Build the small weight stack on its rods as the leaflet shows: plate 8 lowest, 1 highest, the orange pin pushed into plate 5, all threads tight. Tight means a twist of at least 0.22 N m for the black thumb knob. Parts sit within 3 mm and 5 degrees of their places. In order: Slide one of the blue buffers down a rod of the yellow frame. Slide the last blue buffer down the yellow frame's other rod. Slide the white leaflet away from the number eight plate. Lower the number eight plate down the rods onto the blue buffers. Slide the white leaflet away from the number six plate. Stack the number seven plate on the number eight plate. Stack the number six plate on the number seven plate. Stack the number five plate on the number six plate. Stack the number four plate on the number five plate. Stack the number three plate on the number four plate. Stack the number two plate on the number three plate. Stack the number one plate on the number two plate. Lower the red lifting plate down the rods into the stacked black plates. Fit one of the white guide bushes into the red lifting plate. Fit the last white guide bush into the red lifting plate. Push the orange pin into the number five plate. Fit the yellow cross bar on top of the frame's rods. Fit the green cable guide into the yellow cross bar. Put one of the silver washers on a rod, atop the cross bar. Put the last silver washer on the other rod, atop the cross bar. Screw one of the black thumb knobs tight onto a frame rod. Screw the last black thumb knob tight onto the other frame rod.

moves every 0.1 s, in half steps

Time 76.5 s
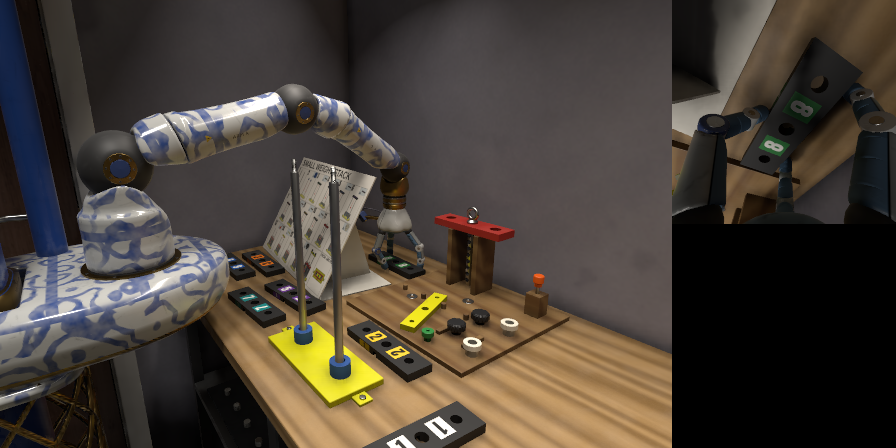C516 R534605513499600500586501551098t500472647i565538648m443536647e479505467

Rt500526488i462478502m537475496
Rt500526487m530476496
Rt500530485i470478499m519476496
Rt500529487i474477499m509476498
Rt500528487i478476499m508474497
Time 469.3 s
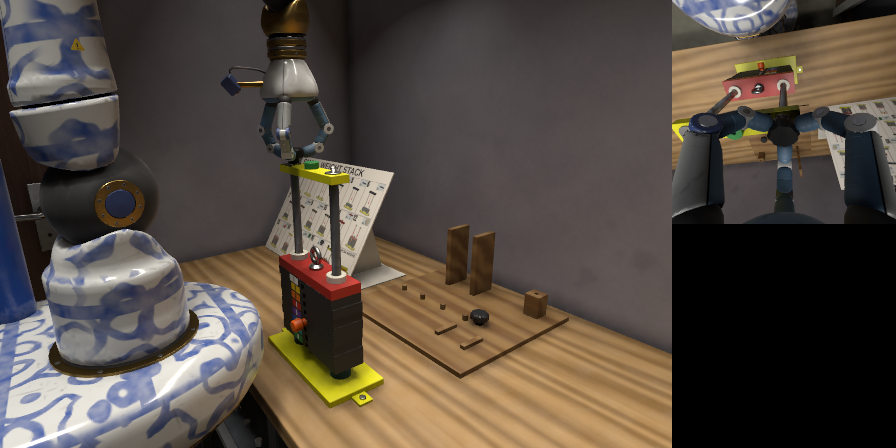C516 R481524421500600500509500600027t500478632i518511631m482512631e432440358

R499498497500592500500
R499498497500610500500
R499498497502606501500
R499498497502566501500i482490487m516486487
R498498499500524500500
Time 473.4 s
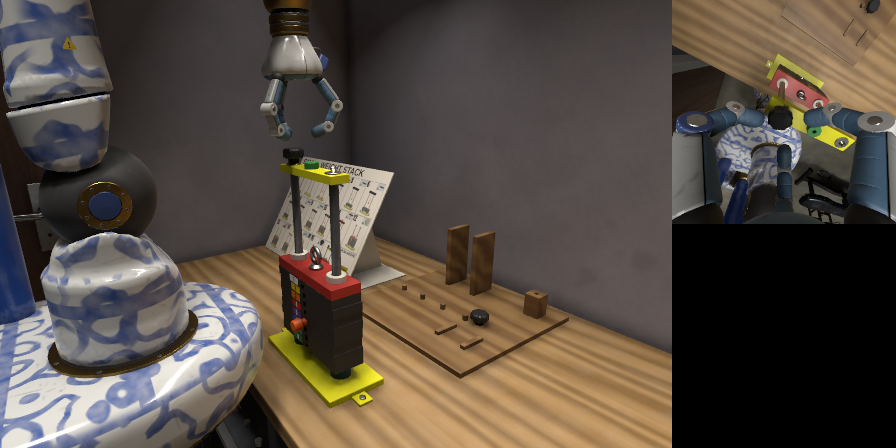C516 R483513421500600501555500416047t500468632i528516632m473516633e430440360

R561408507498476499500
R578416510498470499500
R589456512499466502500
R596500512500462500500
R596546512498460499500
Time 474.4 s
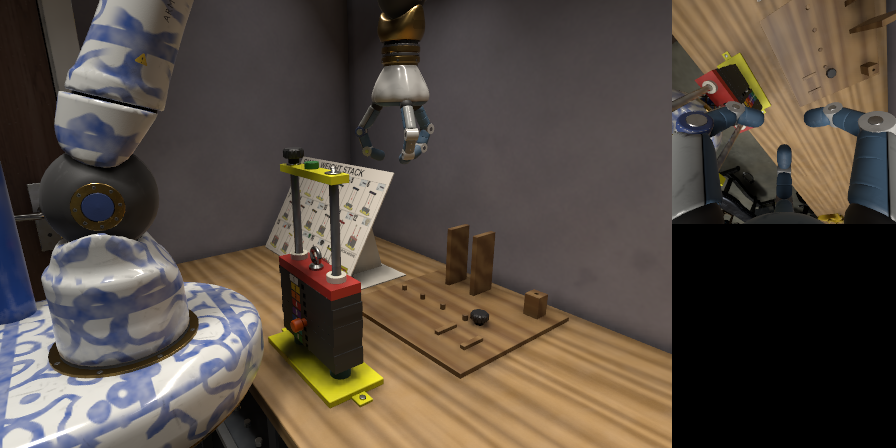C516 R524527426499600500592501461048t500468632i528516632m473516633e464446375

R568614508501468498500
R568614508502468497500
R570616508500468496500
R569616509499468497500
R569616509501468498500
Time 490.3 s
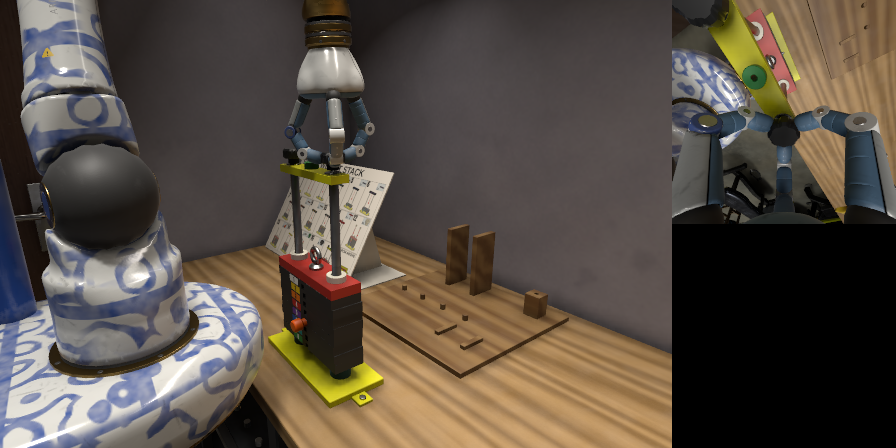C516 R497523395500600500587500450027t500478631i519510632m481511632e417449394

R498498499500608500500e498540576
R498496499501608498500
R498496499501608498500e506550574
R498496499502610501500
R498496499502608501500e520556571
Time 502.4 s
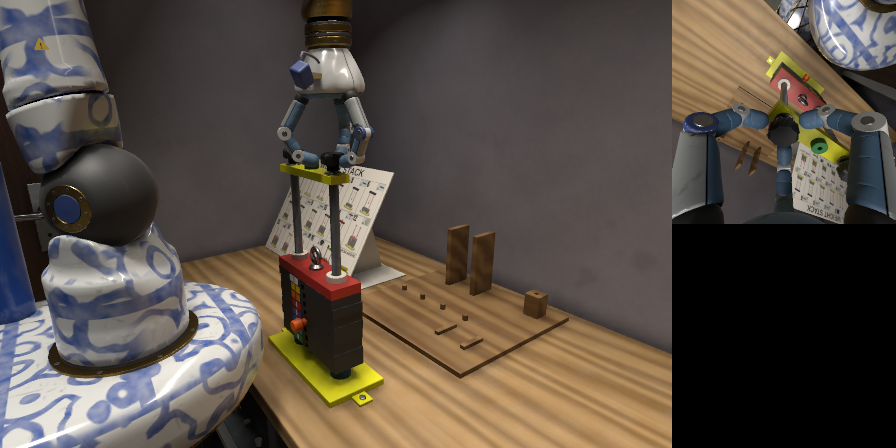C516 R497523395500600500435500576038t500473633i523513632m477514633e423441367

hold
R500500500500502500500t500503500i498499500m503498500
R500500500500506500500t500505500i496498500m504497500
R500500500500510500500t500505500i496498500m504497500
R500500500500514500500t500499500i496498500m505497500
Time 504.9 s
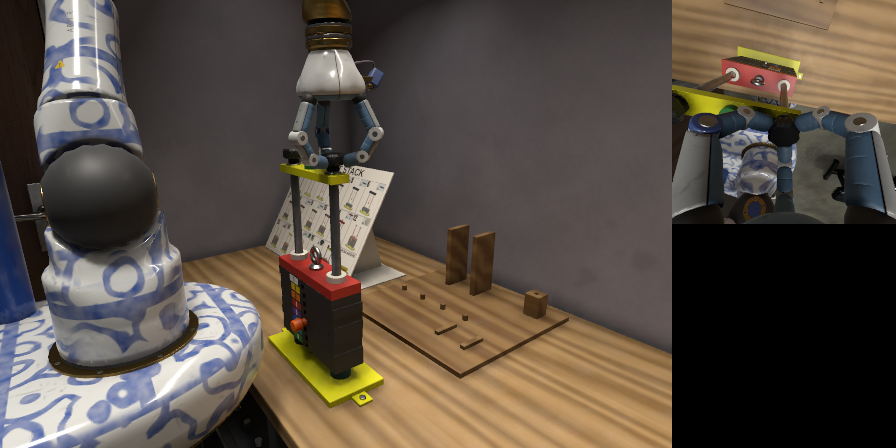C516 R497524395500600500516500401027t500478632i519511632m482511632e417456407

R498496499500608500500
R499496502500608500500e517558571
R500496500501608498500
R499496502500602500500e525558559
R499496502500564500500
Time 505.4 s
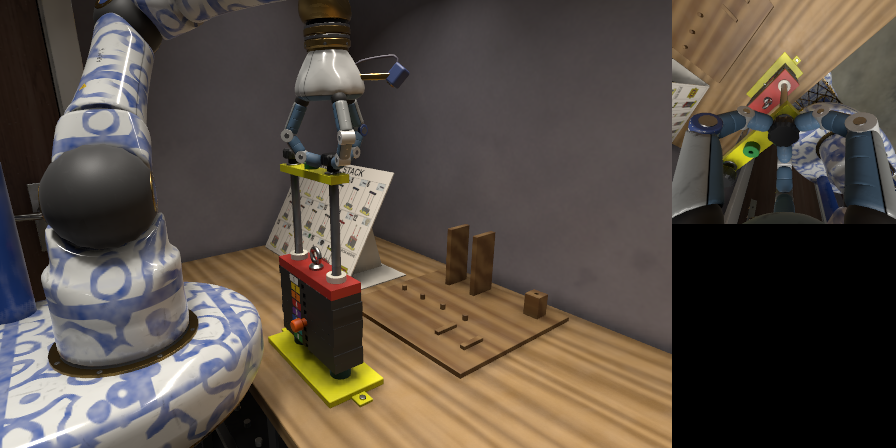C516 R497524395500600500429500430027t500478632i519511632m482511632e422472425

hold
R500496500500502500500
hold
Rt500510494i486491490m513490490
R500496500500496500500t500503498i495497497m505496497
R500496500500490500500t500499500i500500501m500500501
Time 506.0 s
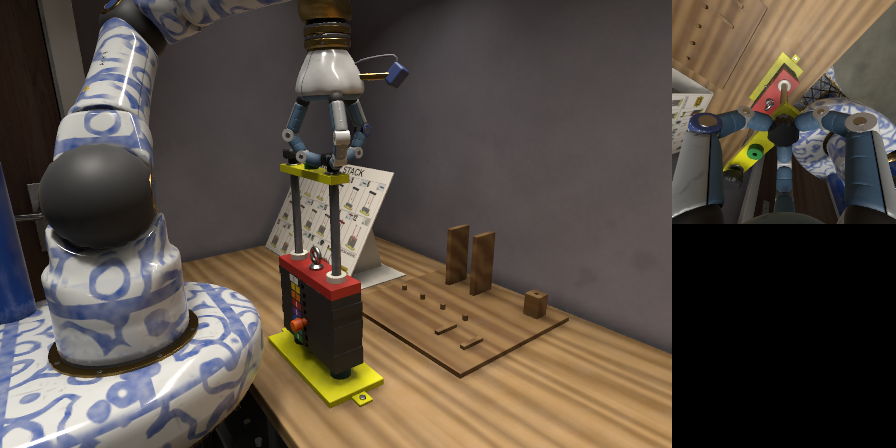C516 R497524395500600500426500432028t500477632i519511632m482511632e423473426

R500496500500478500500t500499500i501500500m500501500
R500498500500464500500t500499499i501500499m499501499
R500500500498444499500t500498500i502500499m499501499e486472473
R500500500498424499500t500497500i502501499m498501499
R500500500498404499500
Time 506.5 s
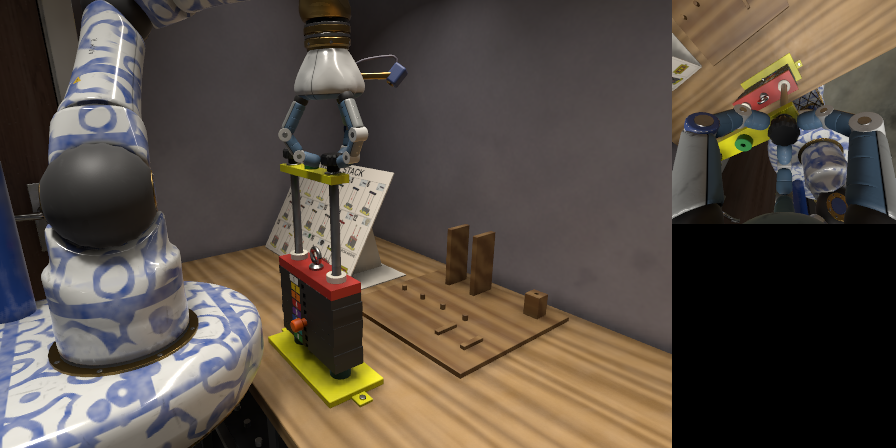C516 R497524395500600500461500408034t500474632i522512632m479513632e420466420

R500500500500392500500t500499500m499501500e481446432
R500498500500388500500m499501500
R500498500498386499500m499500500e490452424
R501500498498386499500i501500501
R500500500498386499500m499500501e501460426
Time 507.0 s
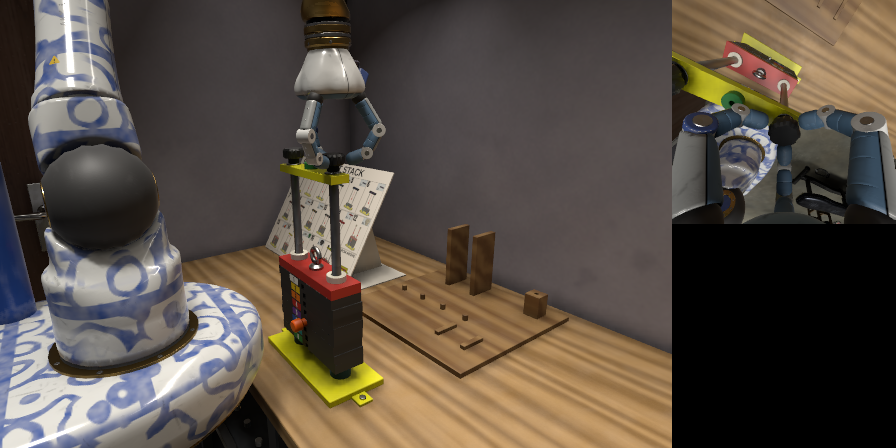C516 R497524395500600500560500420037t500473632i523513632m478513632e416452399

R500500500500386500500i501501501
R500500500500386500500e508470432
R500500500500386500500
R500500500498386499500
R500500500498386499500e510486452
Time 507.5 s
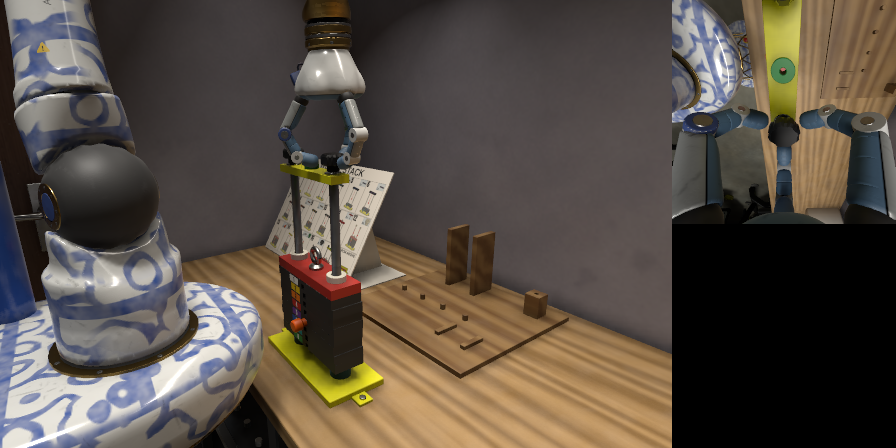C516 R497524395500600500599500514038t500473632i524514633m477514633e419444381

R500500500500386500500
R500500500500386500500
R501500498498386499500e509492473
R500500500498386499500
R499500502500392500500
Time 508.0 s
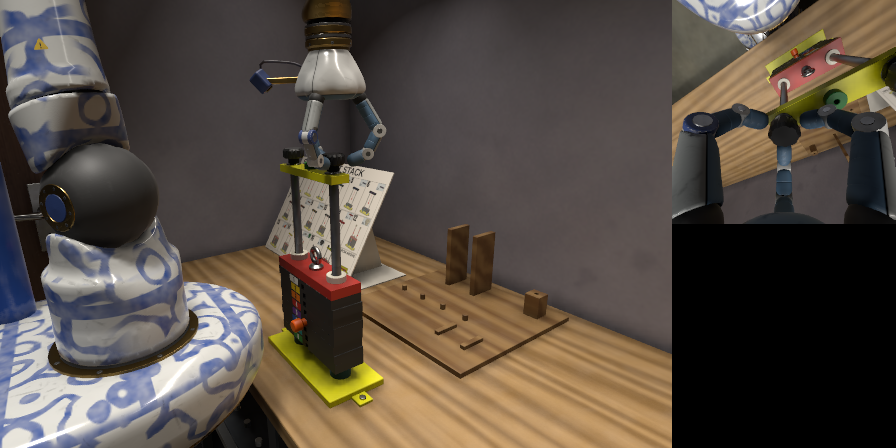C516 R497524395500600500536500593038t500473632i524514633m477514633e421442372

R498500499500432500500
R500498500500476500500
hold
R500500500
Rt500503501i497498500m503498500
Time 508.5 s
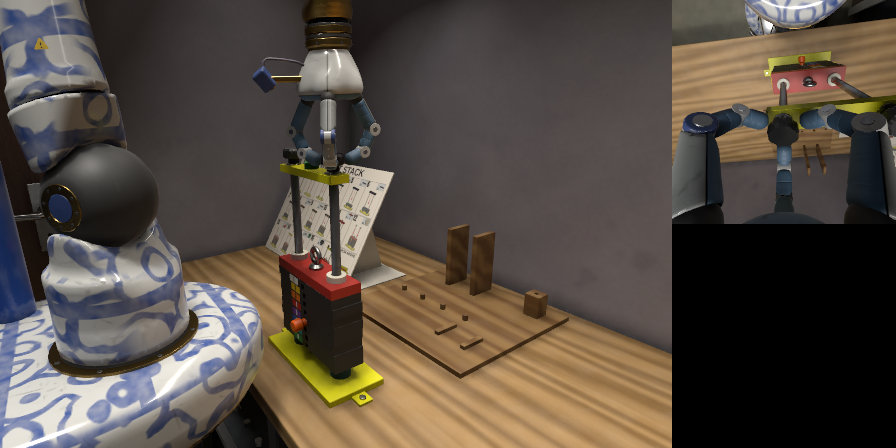C516 R497524395500600500506500600038t500473632i524514633m477514633e422441370

R500500500500502500500t500505501i496497500m505497500
R500500500500504500500t500505500i495497500
R501500498500510500500t500501500i495497500m501499500
R500500500500516500500t500501498i496498498m504497497
R500500500500532500500t500507495i489494492m512492492
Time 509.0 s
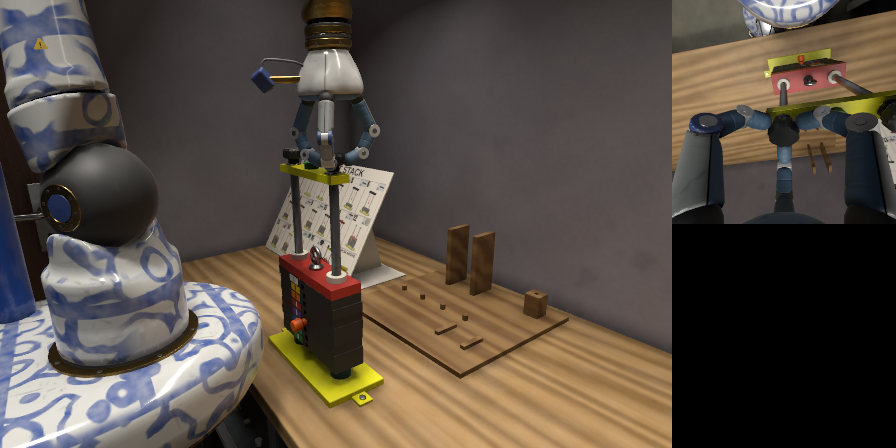C516 R497524395500600500513500599031t500476633i520511633m480512633e422441370

R500500500500550500500t500513492i483491487m518489487e493504515
R501498498500570500500t500510495i486493491m514491491
R498496499500586500500t500511494i485492490m515490489
R498496499500598500500t500512493i483491488m517489488e491506527
R498498499502608501500t500513492i481490486m519487486
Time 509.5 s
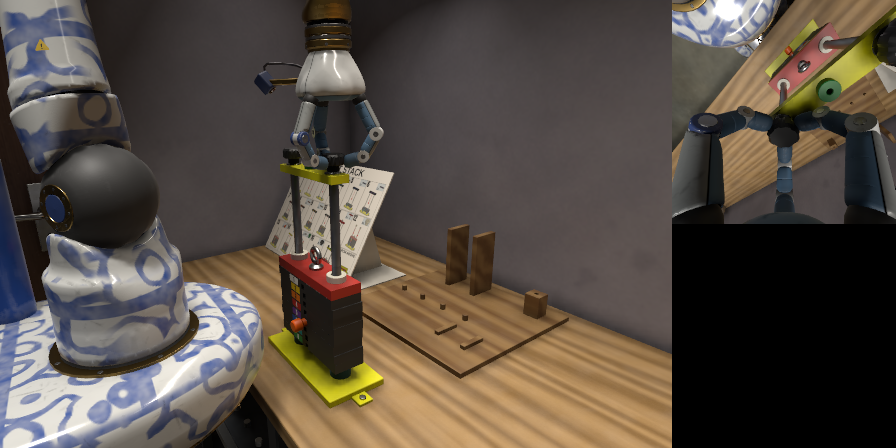C516 R497524395500600500573500569028t500478632i519510632m482512632e420443375

R498496499502610501500e488510539
R498496499502610501500m518487486
R498496499500610500500e486516550
R498496499500610500500
R498496499500610500500e488526563
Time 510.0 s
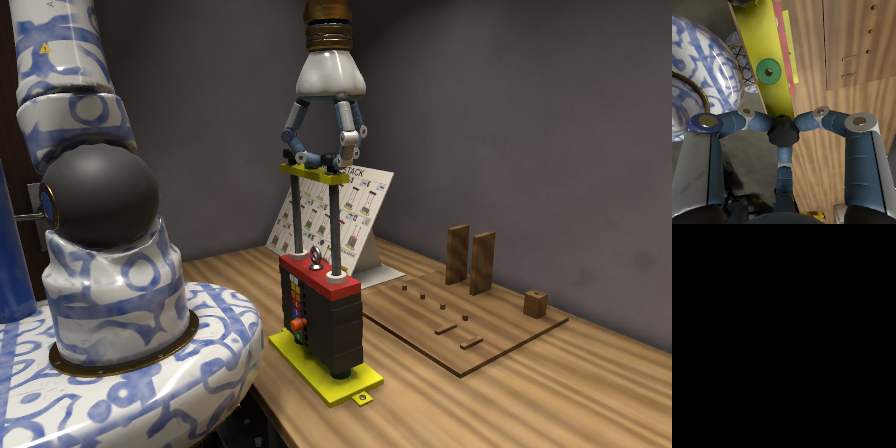C516 R497524395500600500596500473027t500478632i519510632m482512632e418446387

R498496499501610498500
R499496502501612498500e491538576
R498496499502610501500
R498496499502610501500e503546579
R499496502500608500500
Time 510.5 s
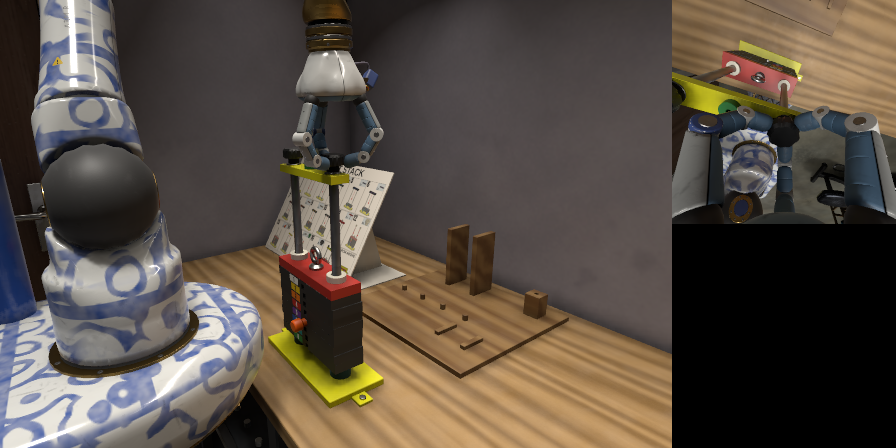C516 R497524395500600500527501404027t500478632i519510632m482511632e417456406

R499496502500610500500
R500496500501610498500e516558570
R499496502500610500500
R499496502500602500500e526558561
R500496500500564500500
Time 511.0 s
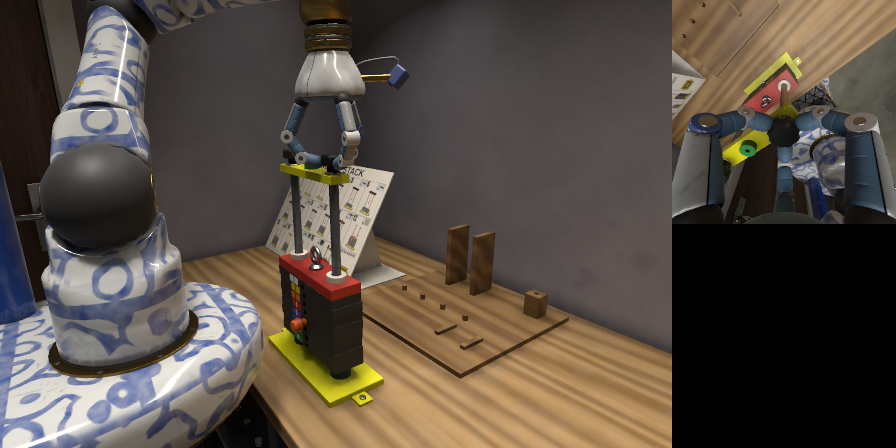C516 R497524395500600500433500425027t500478632i519510632m482511632e422471424

R499496502500524500500
hold
Rm517486486
Rt500510494i485493490m513489490
R500496500500494500500t500503498i494497497m505496497
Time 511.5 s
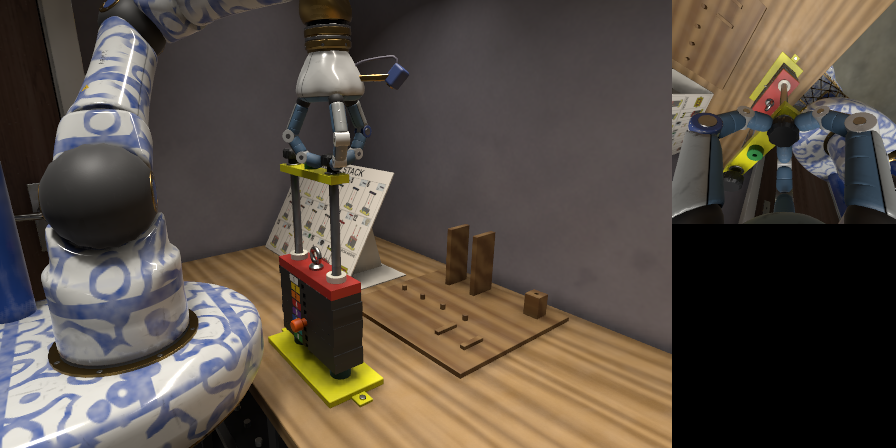C516 R497524395500600500426500433028t500478632i519510632m482511632e423473426

R500496500500490500500t500499500i500500501m500501500
R500496500500478500500t500499500i501500500m500501500
R499498502500464500500t500499499i501500499m499501499
R500498500498444499500t500498499i501500499m499501499e484472472
R500498500498424499500t500497500i502501499m498501500
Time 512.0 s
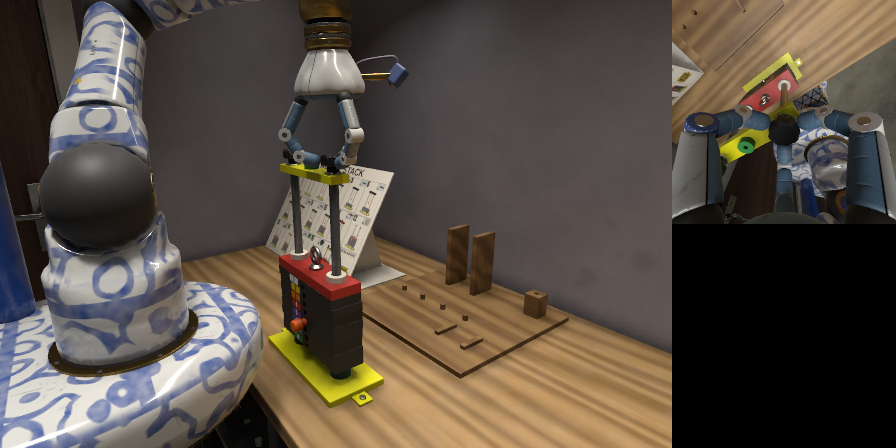C516 R497524395500600500453500412033t500475632i521512632m479513632e421468422

R500500500500404500500t500498500e479452443
R500500500500392500500
R501500498498386499500
R501500498498386499500m499501500e490450424
R500500500500386500500t500500501
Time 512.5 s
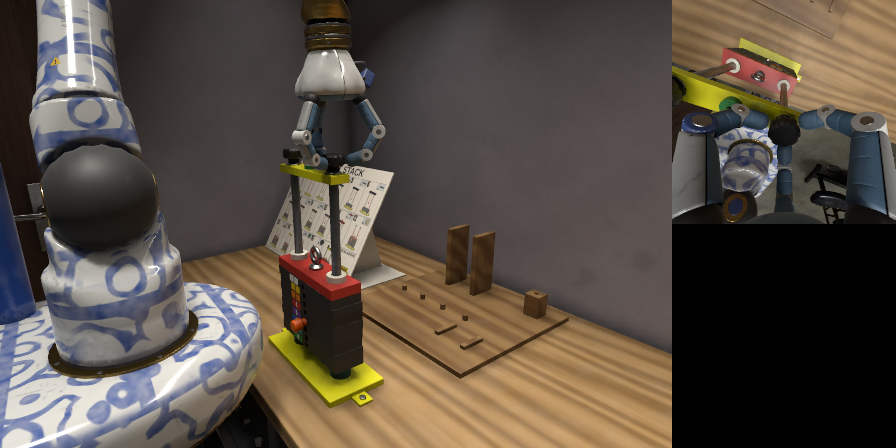C516 R497524395500600500551500414037t500473632i523513632m478514632e417454403

R500498500500386500500i501501501m499500500e501460426
R500498500500386500500
R500500500500386500500e507472434
R500500500498386499500m499500500
R500500500498384499500
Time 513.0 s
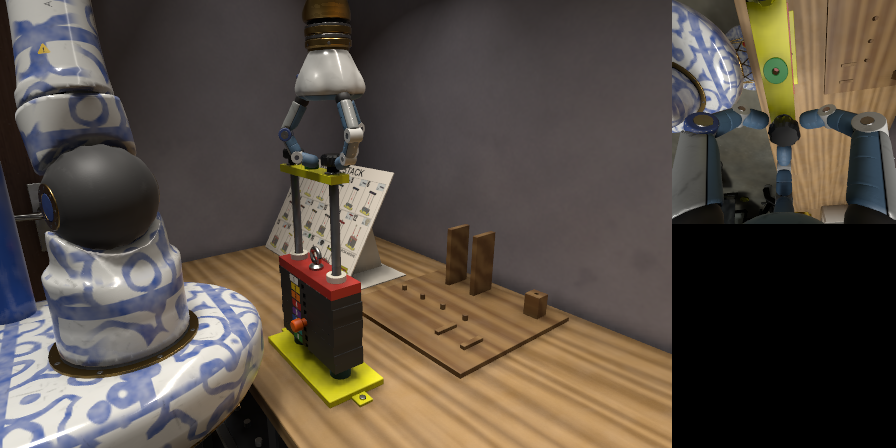C516 R497524395500600500600500503038t500473633i524514633m477513632e418445384

R500500500500386500500e512484453
R500500500500388500500
R500500500500386500500
R500500500500386500500
R501500498498384499500e509496477
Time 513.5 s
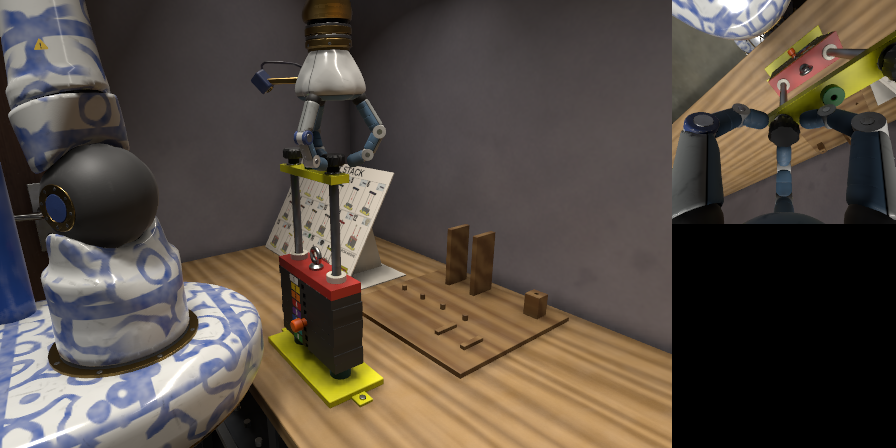C516 R497524395500600500555500584038t500473633i524514633m476514633e421442372

R500500500498392499500
R499500502500432500500
R500500500
hold
hold
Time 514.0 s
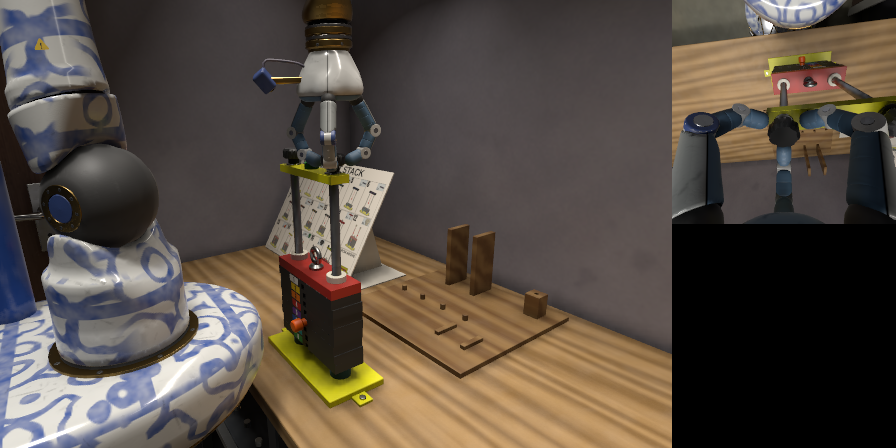C516 R497524395500600500506500600038t500473633i524514633m476514633e422441370

R500498500500502500500t500503500i497498500m502499500
R500498500500504500500t500505500i495497500m504498500
R500500500500510500500m504498500
R500500500500516500500t500504500i495497500m504498500
R500500500500532500500t500501499i496498498m503498499
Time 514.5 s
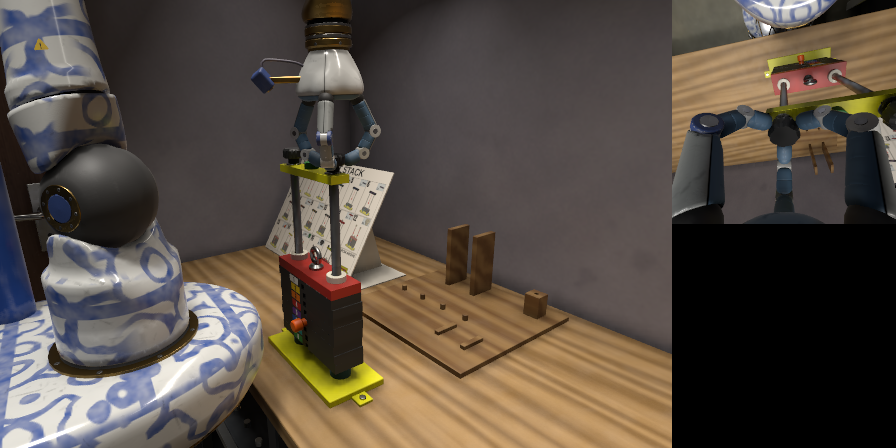C516 R497524395500600500516500599030t500477633i520511634m480512633e422442370

R500500500500550500500t500506495i488494492m510493493
R500500500500570500500t500512492i481490486m517489487e493504519
R500500500500586500500t500514491i480489484m519489485
R500498500500598500500i481490486m518489487
R501498498502608501500e490508531
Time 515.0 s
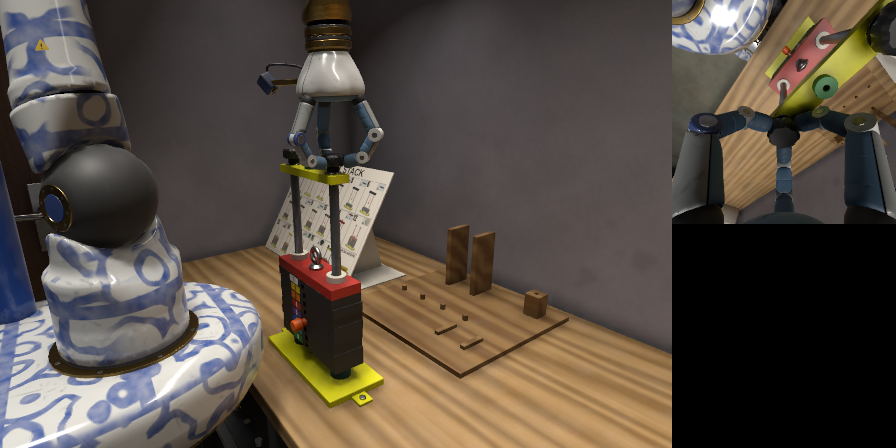C516 R497524395500600500579500561027t500478631i519510632m481511631e421442374

R501498498502610501500
R500498500500612500500t500512493e487512544
R498496499500610500500
R498496499500610500500e487518555
R498498499502610501500
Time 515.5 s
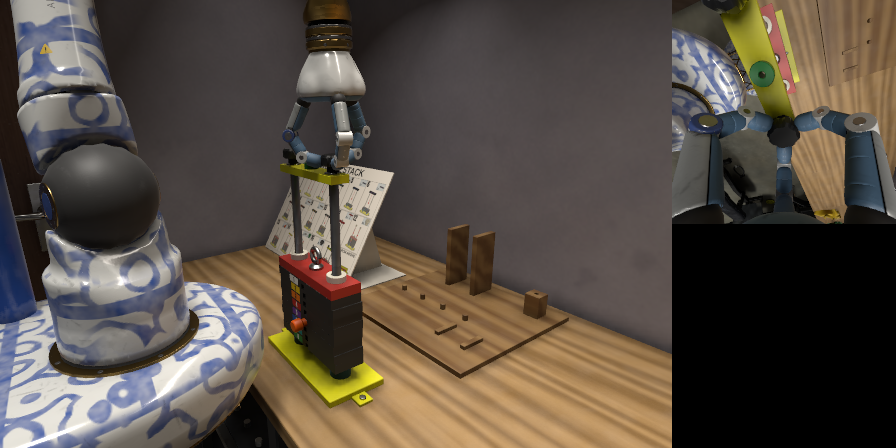C516 R497524395500600500593500464027t500478631i519510632m481511631e418446386

R498498499501610498500e489530568
R498496499501610498500
R498496499500610500500e497542578
R498496499502610501500
R500496500500610500500e507550577
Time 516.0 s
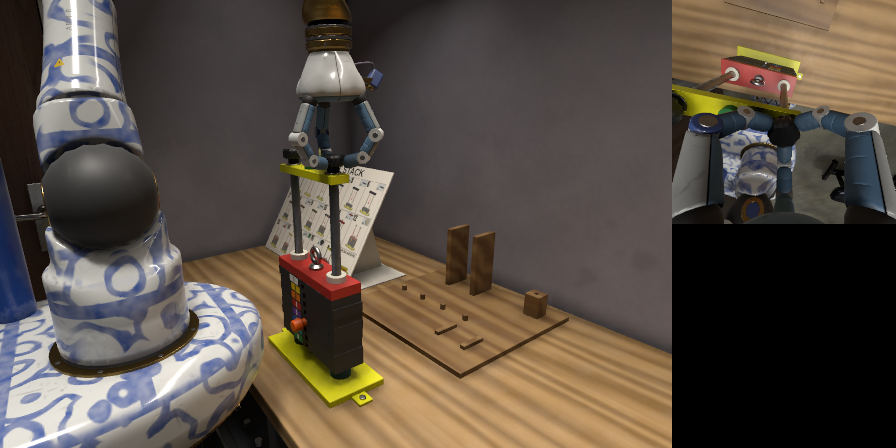C516 R497524395500600500527500404027t500478632i519510632m481511631e417455405

R498496499500610500500
R497496501500610500500e516558573
R498496499501608498500
R500496500501602498500e525558559
R500496500500566500500
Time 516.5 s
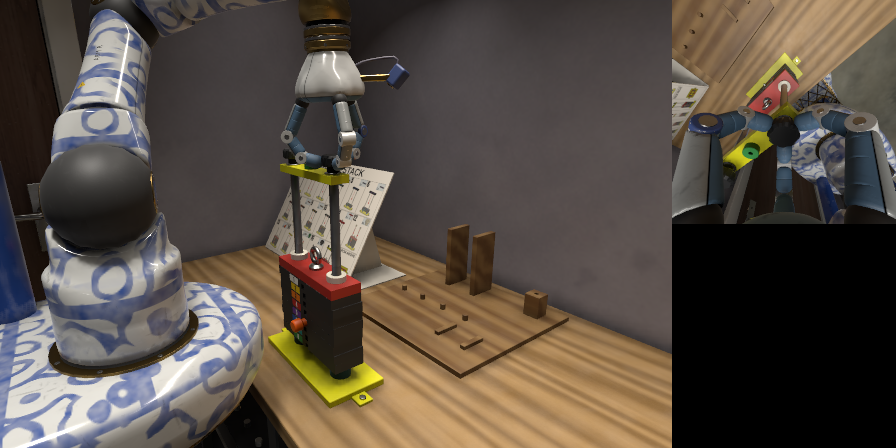C516 R497524395500600500429500430027t500478632i519510632m482511631e421470424

hold
R500496500500504500500
hold
hold
R500496500500494500500t500510494i485492490m513491491
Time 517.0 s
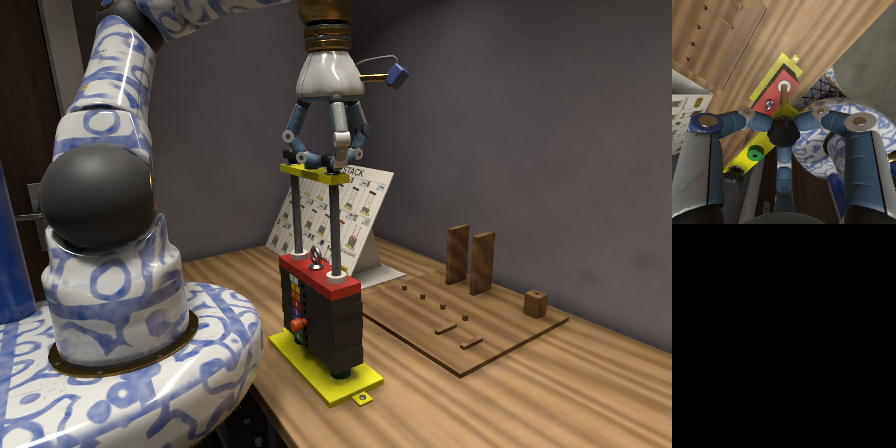C516 R497524395500600500426500433027t500478632i519510632m481511631e422472425

R500496500500490500500t500503498i494497497m505497497
R499496502500480500500t500499500i500500501m501500500
R499498502500464500500t500499500i501500500m500501500
R500498500500444500500t500498499i501500499m499501499e485470470
R500500500500424500500t500498500i501500499
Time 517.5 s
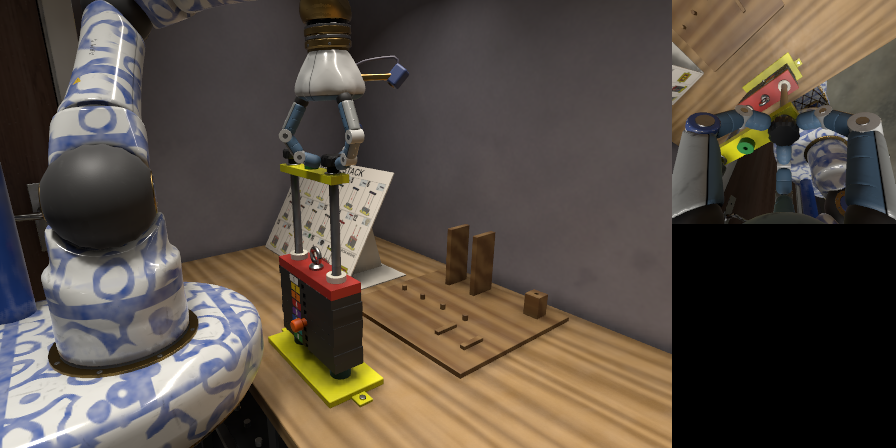C516 R497524395500600500453500412032t500475632i521512633m479512632e420468421

R500500500500404500500t500497499i502501499m498502499
R498500499498390499500t500498500e482448433
R498498499498386499500t500499500m499501500
R500500500498386499500m499500501
R501500498500386500500t500500501e498454422
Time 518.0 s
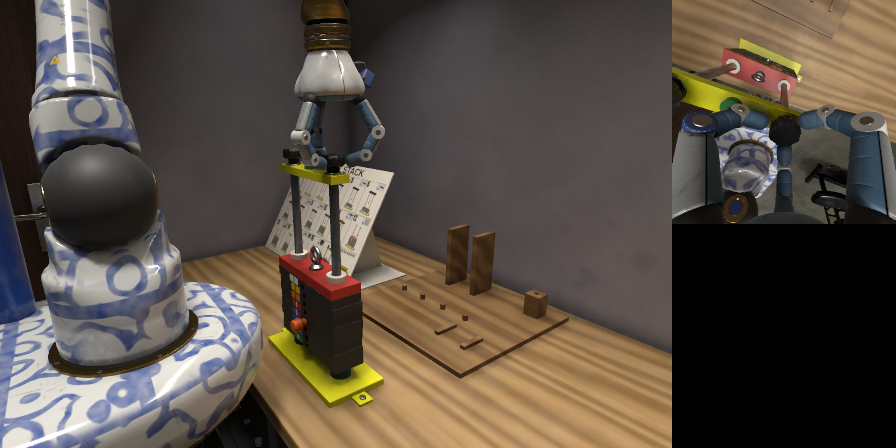C516 R497524395500600500541500409037t500473632i523513632m478514631e416454402

R501500498500384500500
R502500501500386500500i501501501e505468430
R500500500498384499500
R500500500498388499500
R500500500500386500500e512480446
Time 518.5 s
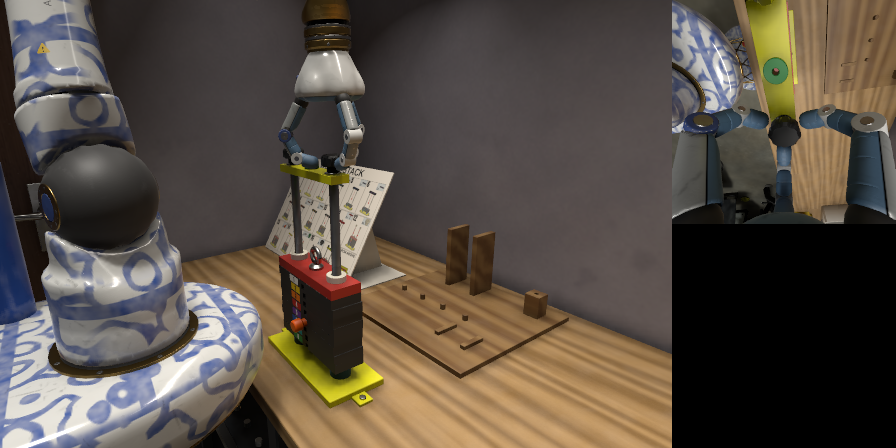C516 R497524395500600500600500503038t500473633i523513633m477513632e418445383

R500500500500384500500
R500500500500386500500
R500500500500384500500e511492467
R500498500498386499500
R499498502498388499500
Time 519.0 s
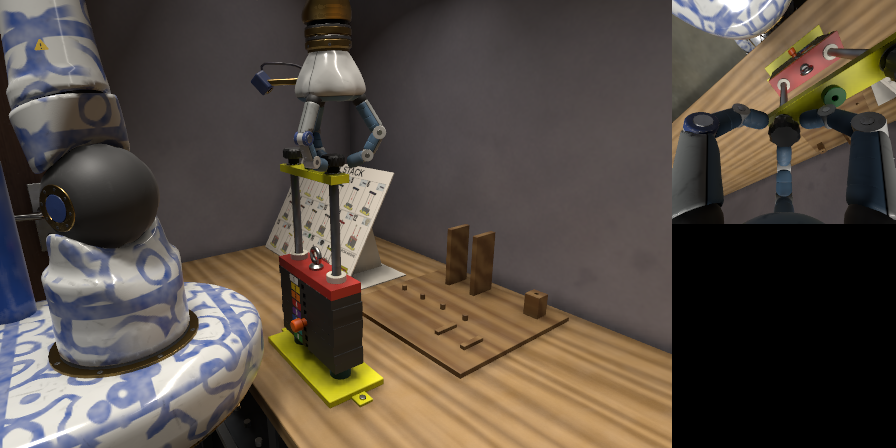C516 R497524395500600500545500589038t500473633i524514633m477513632e421442373

R500500500500394500500
R501500498500434500500
R500500500500476500500
hold
hold
Rt500503500i497498500m502499501
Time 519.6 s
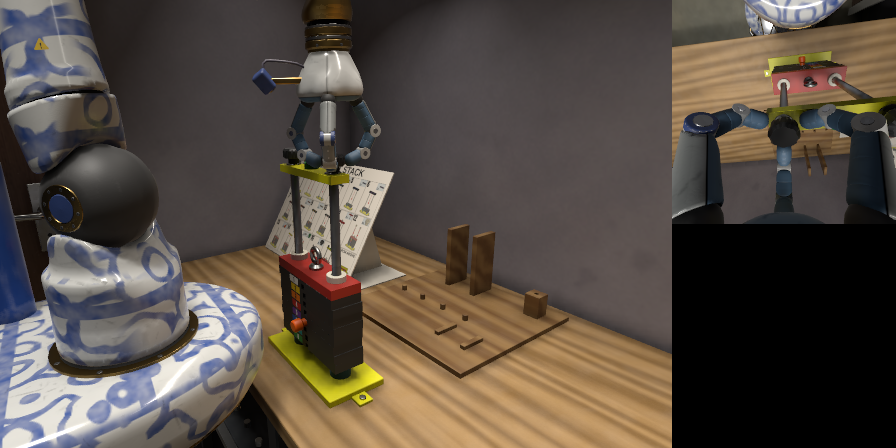C516 R497524395500600500507500600038t500473633i524514633m477513632e422441369

R500500500500504500500t500505500i495497500m504498501
R500500500500510500500t500505500m504498500
R500500500500516500500t500504500i495497500m505497500
R500500500500532500500t500501498i495497497m504497497e495502511
R500500500500550500500t500507495i487493491m512492492
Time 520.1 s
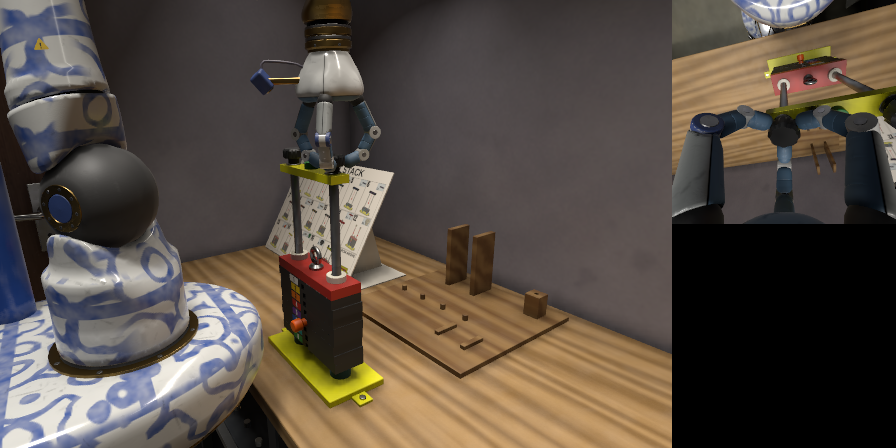C516 R497524395500600500520500598030t500477633i520511634m480512633e422442370

R500500500500570500500t500512492i481490485m518488486
R500498500500586500500t500513492i480490485m519488485
R500496500500600500500m518489486e490506529
R498496499502602501500
R498496499502568501500i481491486
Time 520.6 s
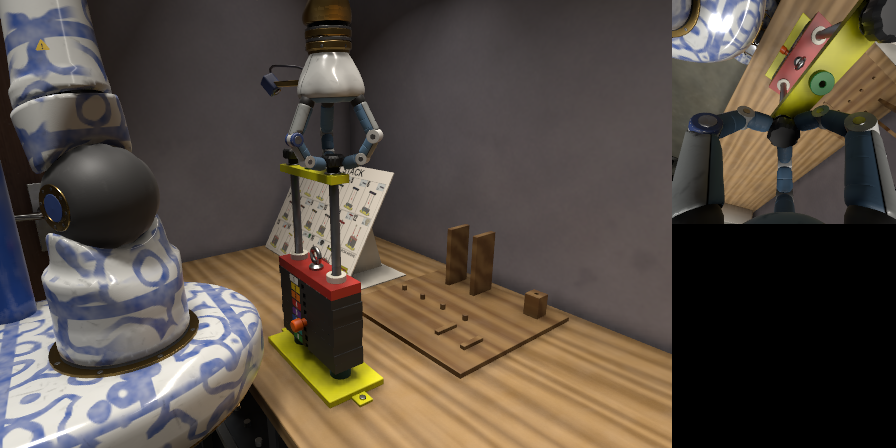C516 R497524395500600500584500554027t500478631i519510632m482512632e420443376

hold
R500496500500504500500
Rm516487487
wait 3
R498494499
hold
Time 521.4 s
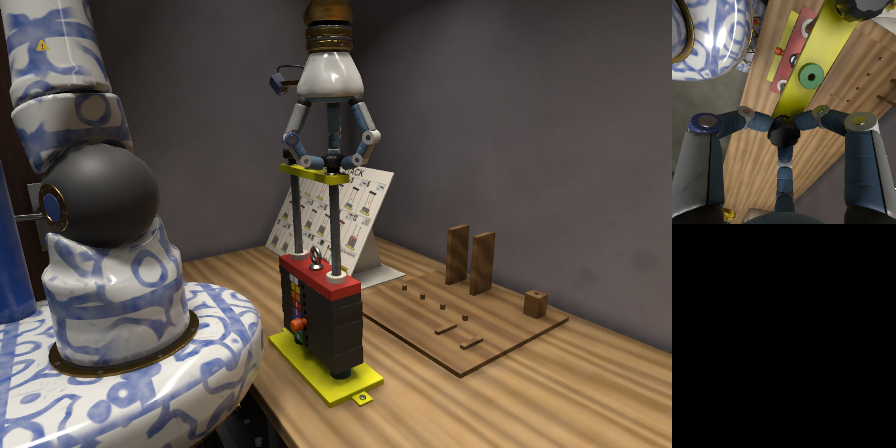C516 R497524395500600500590500545027t500478631i520509632m482512632e420443377

Ri480492486m516486487
hold
hold
R498494499500546500500
R498494499500594500500e485512540
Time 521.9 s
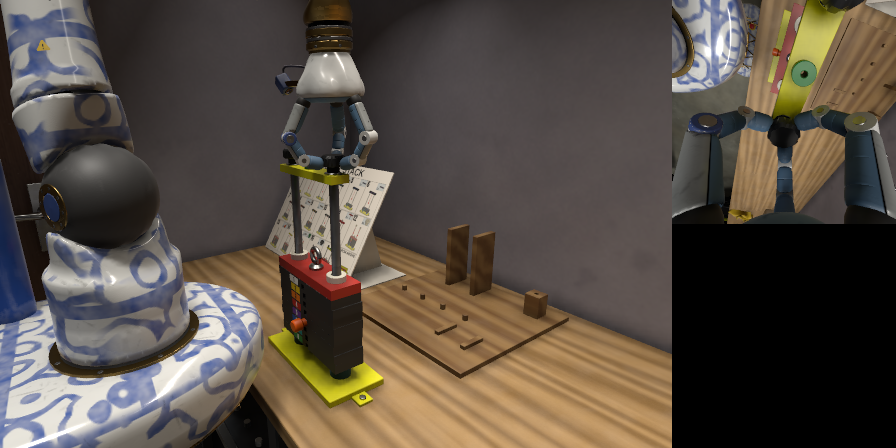C516 R497524395500600500597500524027t500478632i520509632m482512632e420443378

R498494499500614500500
R498494499500608500500e485520556
R499494502501570498500i478494486m515485487
Ri477497486m513483487
Ri477499486m512480486
